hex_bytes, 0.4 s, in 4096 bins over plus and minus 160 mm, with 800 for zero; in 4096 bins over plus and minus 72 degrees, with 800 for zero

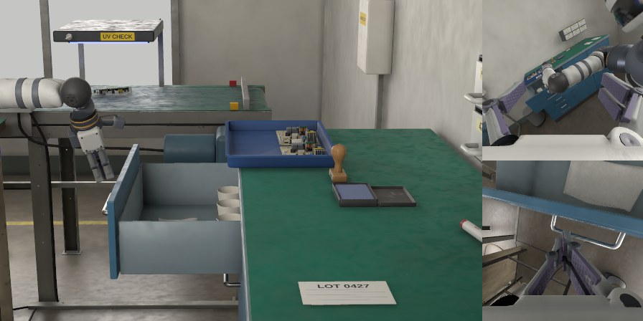R -327 524 1845, 17 91 37, 26 32 -91, 0. L -825 232 1779, 93 11 -34, -35 41 -84, 120. Camera 1322, 0 26 97, 100 0 0

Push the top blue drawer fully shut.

95685E85D7EC8427FDFFF800800800800800800000
